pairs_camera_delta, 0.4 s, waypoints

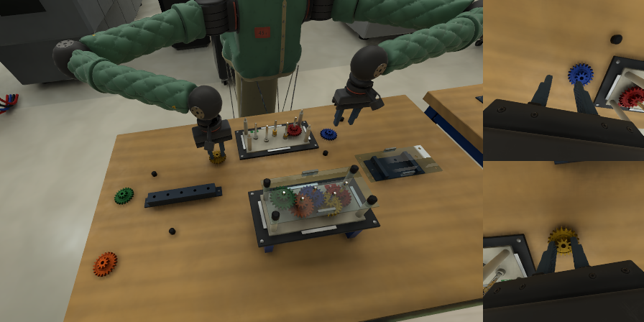R -83 -24 731, 6 61 79, -96 26 -13, 27. L 354 -138 751, 5 61 79, -99 10 -1, 41. Camera 587, -5 -61 -79

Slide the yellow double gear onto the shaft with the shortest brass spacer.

R: position x=+28 y=-57 z=-55 rotation rx=-0.3 ry=-0.1 rz=+0.3 grip=-26 | L: position x=+1 y=+0 z=+0
